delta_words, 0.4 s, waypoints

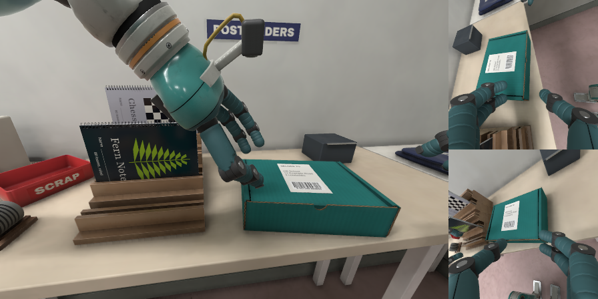R 289 91 201, -44 66 61, 86 51 7, 50, tips 0 -34 146, 12 33 147, -12 33 147. L 36 93 212, 60 76 24, -4 33 -94, 50, tips 0 34 145, 12 -33 147, -12 -33 147. Base. Camera 1052, 0 36 93, 100 0 0

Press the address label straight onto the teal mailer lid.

done
